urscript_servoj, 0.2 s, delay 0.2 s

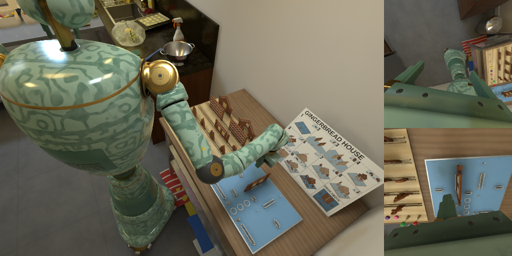R joints -51 26 69 95 92 -111 33, -26 -647 159, -1 0 -100, -76 -65 1, 0. L joints 136 50 -110 117 158 -112 99, 347 223 520, 0 0 -100, 0 -100 0, 110. Torso joints 533. Base. Camera -477 -337 942, 64 0 -77, 4 -100 3
servoj([-0.8896, 0.4518, 1.1995, 1.6567, 1.6056, -1.9339, 0.5676]) # right
rq_move(255) # right
servoj([2.3813, 0.8808, -1.9261, 2.0408, 2.7647, -1.9602, 1.7221]) # left
rq_move(0) # left
set_torso([0.533])
set_base([0.000, 0.000, 0.0000])

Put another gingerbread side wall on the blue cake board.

servoj([-0.8611, 0.4920, 1.0678, 1.7890, 1.5936, -1.9462, 0.4826]) # right
servoj([2.3801, 0.8817, -1.9260, 2.0418, 2.7634, -1.9591, 1.7217]) # left
set_base([0.000, 0.000, -0.0001])
